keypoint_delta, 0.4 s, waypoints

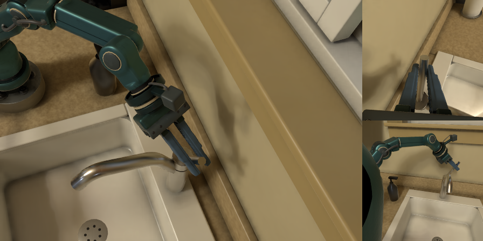R 89 551 229, 60 64 -47, -72 18 -67, 15. Camera 795, 9 86 49, 99 -11 0

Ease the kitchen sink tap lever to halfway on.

R505510484492501491513498512
